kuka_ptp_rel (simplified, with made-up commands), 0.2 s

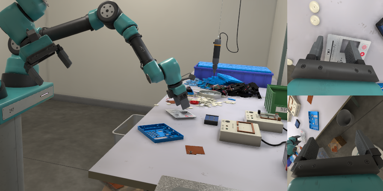R joints 11 4 138 56 -11 149, 419 -360 239, 65 -3 -76, -56 -69 -46, 94. L joints -8 65 81 -71 34 -90, 830 145 41, 39 18 -90, 43 -90 0, 56. Camera 787 -1187 384, -11 97 -23, 99 12 6

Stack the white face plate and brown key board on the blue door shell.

L: PTP_REL {A1 0.37, A2 0.89, A3 -0.34, A4 -1.00, A5 -0.37, A6 0.84}
